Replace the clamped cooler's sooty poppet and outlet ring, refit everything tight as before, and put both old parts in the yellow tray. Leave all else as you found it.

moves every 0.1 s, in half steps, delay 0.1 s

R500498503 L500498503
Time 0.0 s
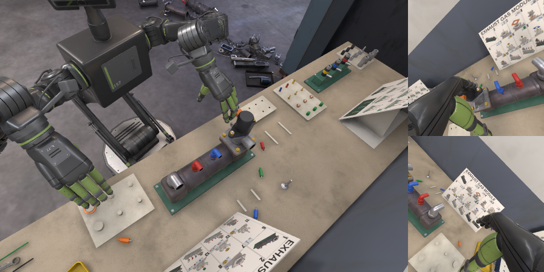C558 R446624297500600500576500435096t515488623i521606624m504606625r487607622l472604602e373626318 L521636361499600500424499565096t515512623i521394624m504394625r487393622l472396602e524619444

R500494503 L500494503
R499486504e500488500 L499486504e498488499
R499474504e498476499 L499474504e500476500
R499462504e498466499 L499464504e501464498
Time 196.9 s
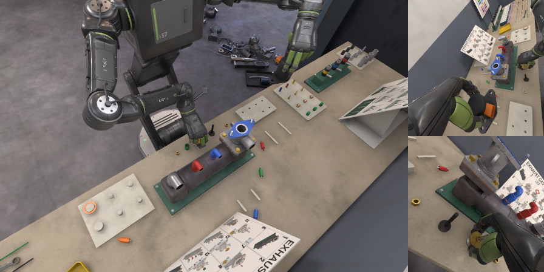C558 R510699368497600494558497419025t515527624i524566625m506568625r489543556l478542551e443624346 L583621401500600500516500599045t515485624i523425625m506425625r490457556l478458551e600610488

Rt501497500i500504500m500503500
Rt500495500i500506500m500505500
Rt500488500i500511500m500511500r500498503l501498503
Rt500490500r501497504l501497504
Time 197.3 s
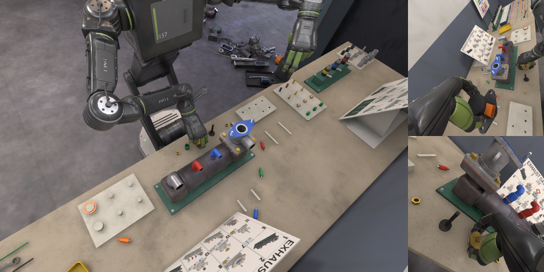C558 R510699368497600494558497419032t515524624i524570625m506571625r489543556l478542551e443624346 L583621401500600500516500599045t515485624i523425625m506425625r490457556l478458551e600610488

Rt500494500i500506500m500505500r500500505l500499504
Rr500500503l501498503
Rr500500502l501498503
Rr500500502l501499503
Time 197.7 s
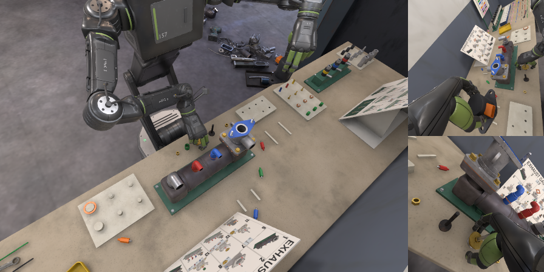C558 R510699368497600494558497419050t515514624i524579625m506579625r490541562l479539556e443624346 L583621401500600500516500599045t515485624i523425625m506425625r490457556l478458551e600610488

Rm501500500r500500502
Rr500500502
Rr500500502l500500501
Rr500500502l500500501
Rl500500501
Rr500499501
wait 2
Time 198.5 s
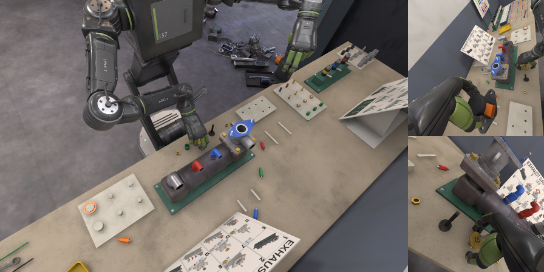C558 R510699368497600494558497419050t515514624i524579625m507579625r490540566l478539559e443624346 L583621401500600500516500599045t515485624i523425625m506425625r490457556l478458551e600610488

R499500502
hold
R497498500
hold
R497492500
R497480500504500498500
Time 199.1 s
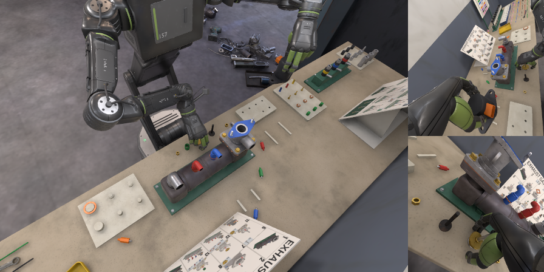C558 R510700368497600494558497419050t515514624i524579625m507579625r490540566l478539559e443624346 L583621401500600500516500599045t515485624i523425625m506425625r490457556l478458551e600610488

R496470499505500497500
R494464498508500496500
R494466501508500496500t500503500i500499500m500498499e482476493
R494472501t501508499i500497500m500496499r500500498l501501498e489478494
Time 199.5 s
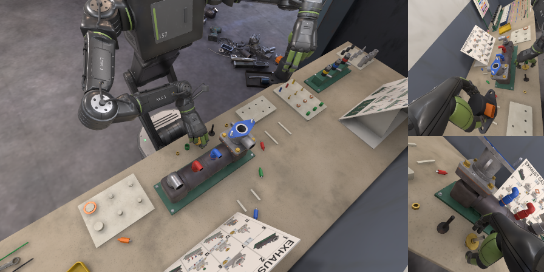C558 R510694368499600498558499419050t515514624i524579625m507579625r490540566l478539559e439621344 L583621401500600500516500599045t515485624i523425625m506425625r490457556l478458551e600610488

R497478500t500505500i500495500m500495500r500500501l501500500e495486496
R498482499t500504501m500496501r500500501e495490496
R497484500t500502501i500496501m500496501r500500501l500500501e497492497
R496486502t500503500i500496500m500495500e501490498
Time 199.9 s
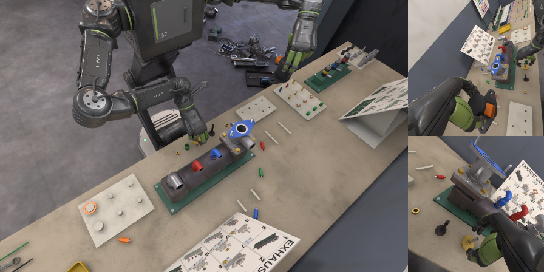C558 R510689368500600500558500419039t515520624i524574625m507575625r490540566l479539559e438618344 L583621401500600500516500599045t515485624i523425625m506425625r490457556l478458551e600610488

R497488500t500505500i500495500m500494500
Rt500501500i500499500m500499500
Rt500505499i500497500m500498499r500500499l500500499
Rt500502500m500498500r500501500l500500501
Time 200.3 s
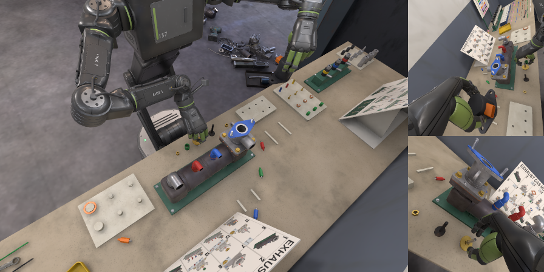C558 R510687368500600500558500419030t515524625i524570625m507569626r490540566l479539559e438616343 L583621401500600500516500599045t515485624i523425625m506425625r490457556l478458551e600610488

Rt500504499m500497499r500500499l501500500
Rt500507499i499497499m500496499r500500497l500501498
Rt500499500i500499500m499500500r500500501l501500500
Rt500498501m500501501r500500501l500500501
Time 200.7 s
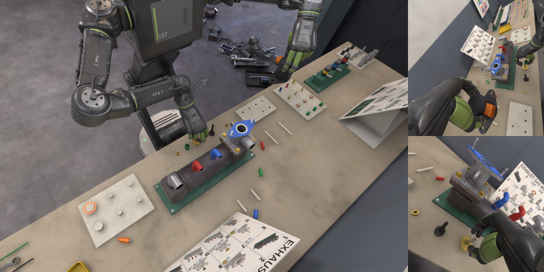C558 R510687368500600500558500419021t515530623i523566625m507566624r490540564l479540558e438616343 L583621401500600500516500599045t515485624i523425625m506425625r490457556l478458551e600610488

Ri500501501r500500502
R497498503t500501500m500499500
R499498504t500505499i500498499m500497499r500500498l500500498
Rt500505500i500494500m500495500r499500500l500499500
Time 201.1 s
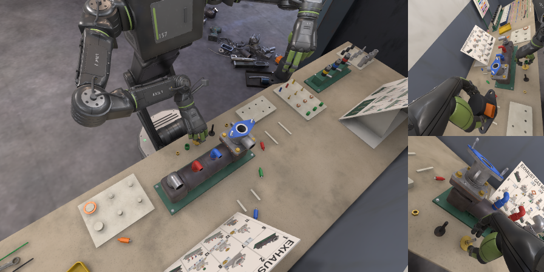C558 R510687368500600500558500419025t515527624i523567626m506567625r490540566l479539560e438616343 L583621401500600500516500599045t515485624i523425625m506425625r490457556l478458551e600610488

Ri500495500r500500501
Rt500503500i500496500m500496500r500500501l500500501
Rt500504500i500495500m500495500
Ri500495500m500495500
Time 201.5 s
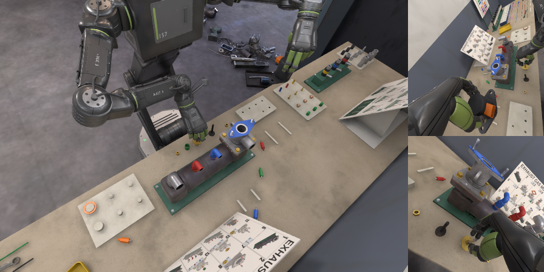C558 R510687368500600500558500419014t515533624i524561625m506561625r490540566l478539560e438616343 L583621401500600500516500599045t515485624i523425625m506425625r490457556l478458551e600610488

Rt500503500i500495500m500495500
Rt500504500i500494500m500495500
Ri500495500m500495500
Rt499504500i500495500m500497500
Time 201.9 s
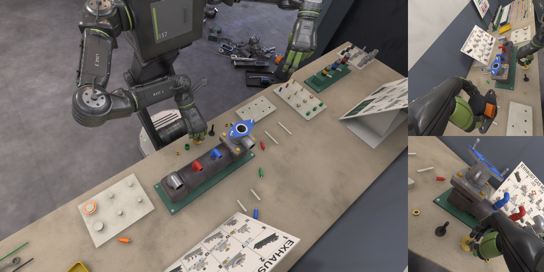C558 R510687368500600500558500419005t516536624i524556626m506556625r490540566l478539560e438616343 L583621401500600500516500599045t515485624i523425625m506425625r490457556l478458551e600610488

Rt500502499i500499499m500498499
Rt500504498i499499499m500498498r500500498l501500498
Rt500505498i499498499m499495498r500500497
Rr500500497l501500497 Lt501473494
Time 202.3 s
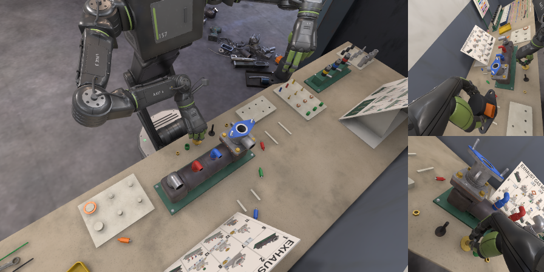C558 R510687368500600500558500419001t516538624i523552625m507555626r490540566l478539559e438616343 L583621401500600500516500599045t515485624i523425625m506425625r490457556l478458551e600610488

R497498500501500498500r500500497
Ri500499500l500501498
Rr500501498
hold
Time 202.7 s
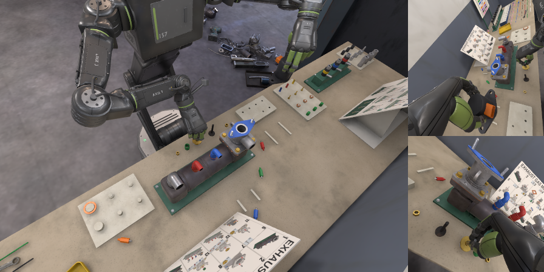C558 R510687368500600500558500419000t516538624i523550625m506554626r490540562l479539556e438616343 L583621401500600500516500599045t515485624i523425625m506425625r490457556l478458551e600610488

R499492502
R499480502
R499466502
R497458500
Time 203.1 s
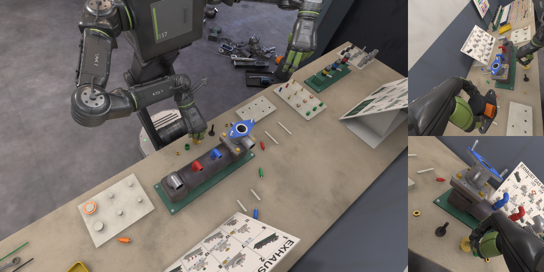C558 R510685368500600500558500418000t516538624i523550625m506554626r490541561l479540555e438615343 L583621401500600500516500599045t515485624i523425625m506425625r490457556l478458551e600610488

R496442502
R497422500e494452495
R497406500t498504499l500500499e495438496
R497398500i500499499e493436499 Le501498496
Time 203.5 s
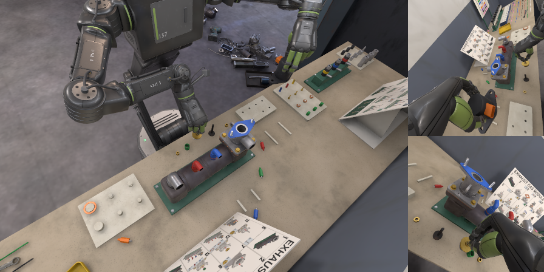C558 R510671368500600500558500418000t516538624i523550625m506554626r490541561l479540555e436605342 L583621401500600500516500599045t515485624i523425625m506425625r490457556l478458551e600610488

R497394500r500500499e489438501
R497394503e493440505
R502392501e492436507
R504396498
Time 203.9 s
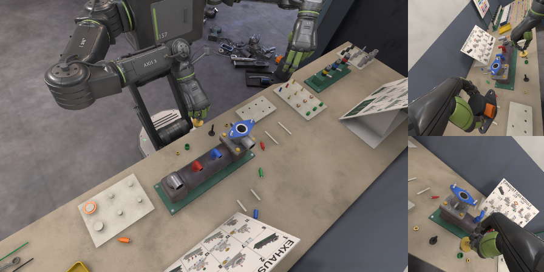C558 R510651368501600500558500419000t516538624i523550624m506554626r490541560l478540554e435595343 L583620401500600500516500599045t515485624i523425625m506425625r490457556l478458551e600609488

R525408492
R555430483
R580458477
R593484475
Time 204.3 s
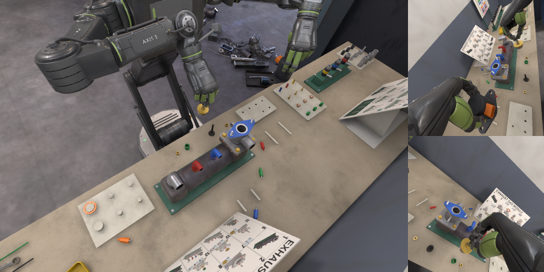C558 R519631365500600500558500419000t516538624i523550624m506554626r490541560l478540554e441584345 L583621401500600500516500599045t515485624i523425625m506425625r490457556l478458551e600609488

R595498471500500500500e571498514
R596502470
R583504474
R559516481
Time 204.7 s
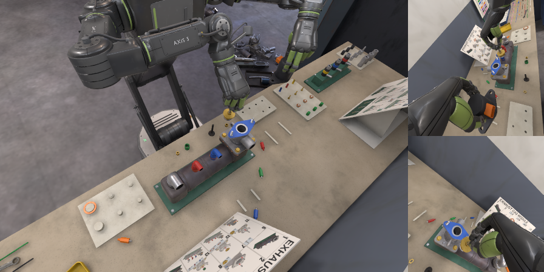C558 R541630359499600501558501419000t516538624i523550624m506554626r490541560l478540554e457584349 L583621401500600500516500599045t515485624i523425625m506425625r490457556l478458551e600609488

R533524488
R512528494
R501520498
R497510500
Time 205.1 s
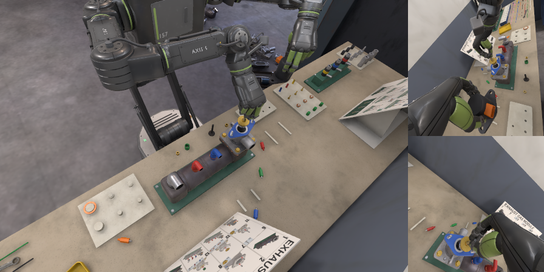C558 R548636357500600500558501419000t516538624i523550624m506554626r490541560l478540554e461588350 L583621401500600500516500599045t515485624i523425625m506425625r490457556l478458551e600609488

hold
hold
hold
hold
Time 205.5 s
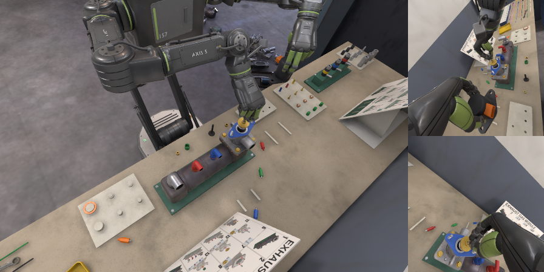C558 R548637357500600500558500419000t516538624i523550624m506554626r490541560l478540554e461588349 L583621401500600500516500599045t515485624i523425625m506425625r490457556l478458551e600609488

R497502500497500495500
R497508503492500491500
R499512504492500491500
R499512504493500492500
